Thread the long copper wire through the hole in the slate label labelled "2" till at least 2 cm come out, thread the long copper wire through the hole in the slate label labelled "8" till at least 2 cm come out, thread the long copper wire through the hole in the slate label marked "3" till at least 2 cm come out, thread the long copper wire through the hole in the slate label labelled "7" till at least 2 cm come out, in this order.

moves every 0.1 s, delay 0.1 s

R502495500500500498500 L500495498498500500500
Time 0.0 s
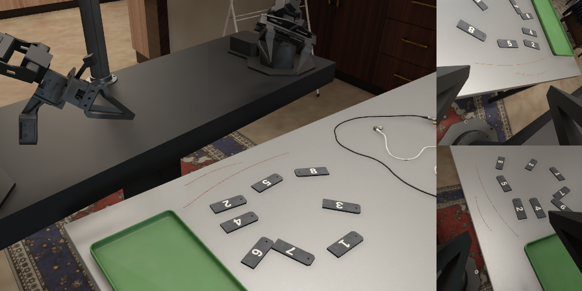C534 R460588403581558511528479406066 L535593473486552416410457489066

hold
L500496498499500500500
hold
hold
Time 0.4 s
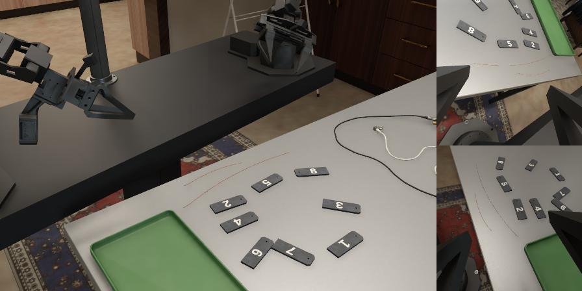C534 R460588404581557511528479406066 L535593473486552416410457489066

L499496499
hold
R501496500500500499500
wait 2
L499496496500497506490
L498497493503492512500
L497499488506484523500
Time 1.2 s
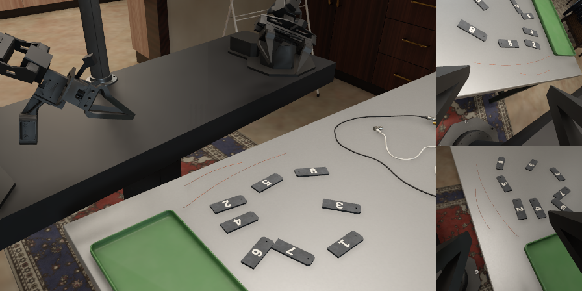C534 R460588404581557511528479406066 L535593473486552416411457488064

L495499484508478531500
L493500481510472539500
L493500480511469543500
L493501481512467545500
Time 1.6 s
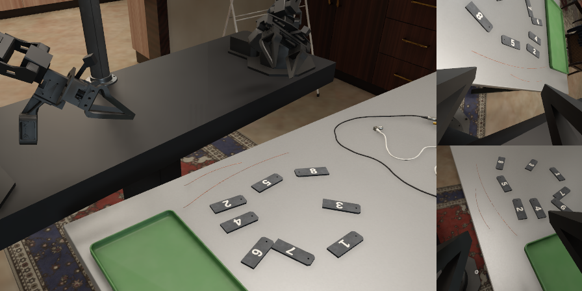C534 R460588404581558511528479406066 L534595470488556418432435465056

L493501482511466544500
L492501482511464545500
L491500482511462545500
L491500481511460545500
